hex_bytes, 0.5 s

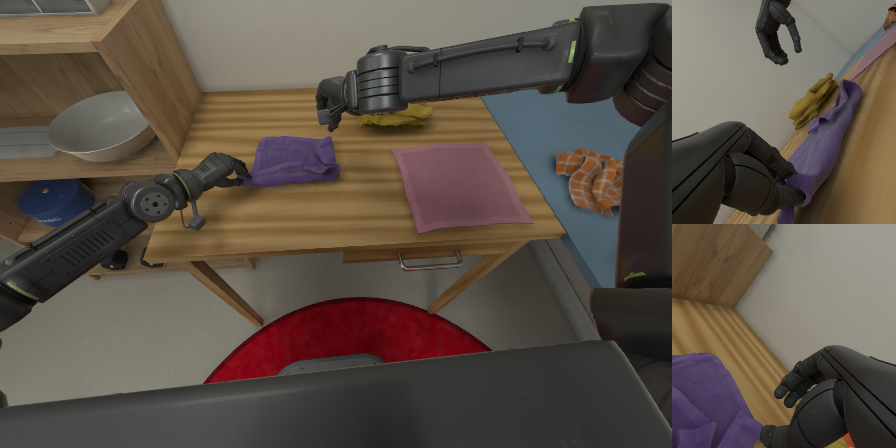R -18 333 467, -17 95 24, -40 -30 87, 26, tips 12 20 105, 17 59 105, 3 58 105, -11 59 102, -23 60 91. L -213 453 418, 32 81 49, -56 58 -59, 0, tips 13 -32 106, 20 -46 106, 4 -42 107, -11 -38 102, -23 -40 92. Base. Head -6 57. Camera 1265, 0 84 54, 100 0 0

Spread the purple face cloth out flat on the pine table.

8A78B08B28707FD753ADE800800800800800800800800800800800800800800800800800800800800800FFF800800800800800800800800800800800800800800800800800800800800
